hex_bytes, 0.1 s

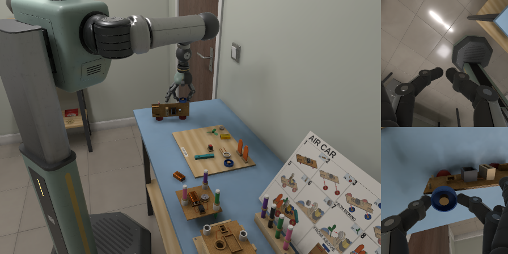R -26 625 1318, -1 100 1, -100 -1 -7, 35, tips 0 -28 145, 23 82 143, 0 25 146, -23 83 143. L -557 347 1492, 0 100 0, 80 0 -60, 3, tips 0 11 145, 23 -101 131, 0 -9 146, -23 -101 131. Base. Camera 743, 1 52 86, 100 -2 0

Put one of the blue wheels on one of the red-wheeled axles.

7FF802806800800800D5B8007F0801800800800800814804800800800800800800800800800F92800800800800800800800800800800800800800800800
